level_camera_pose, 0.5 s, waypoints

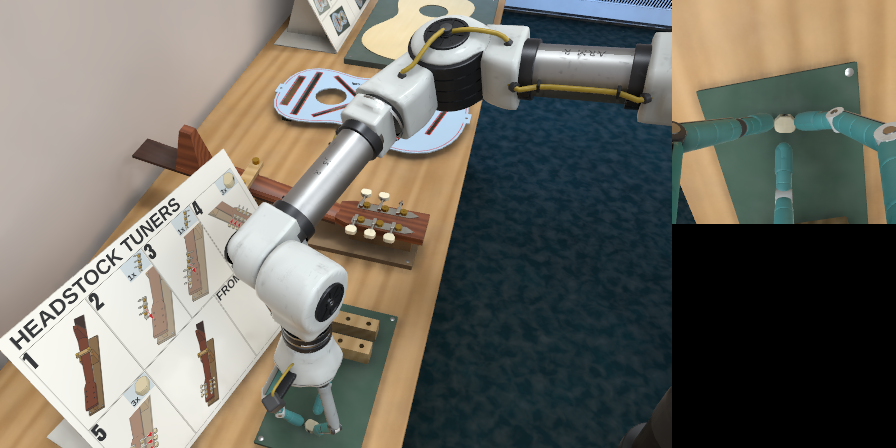R -35 791 423, 0 100 0, -54 0 84, 21, tips 0 -17 199, 15 8 199, -15 8 199. Base. Camera 1668, 0 69 72, 100 0 0
R491698356500600500446500584021t500500500i500500500m500500500 B500500500

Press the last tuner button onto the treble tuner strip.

R491703356500600500446500584021i499500500m500499501 B500501500
